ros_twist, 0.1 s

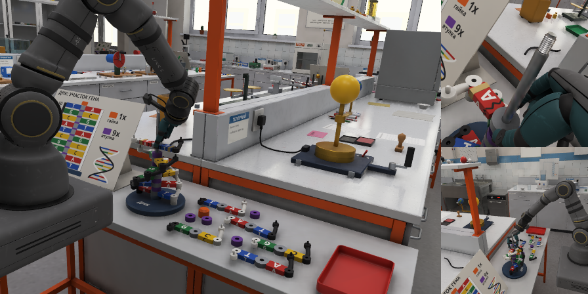R 470 35 192, -18 38 -91, 91 41 0, 15, tips 13 20 104, 13 57 105, 6 36 61. Base. Camera -341 -646 487, 83 49 -27, 52 -85 7

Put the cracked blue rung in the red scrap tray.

twist: {linear: {x: -0.006, y: -0.007, z: 0.197}, angular: {x: 0.00, y: 0.00, z: 0.00}}
gripper: {position: 0.000}
thumb: {thumb_x: 0.003, thumb_y: 0.012, thumb_z: -0.003}
index: {index_x: 0.000, index_y: 0.000, index_z: 0.000}
middle: {middle_x: 0.000, middle_y: 0.001, middle_z: -0.016}
cmd_vel: {linear: {x: 0.000, y: 0.000}, angular: {z: 0.00}}
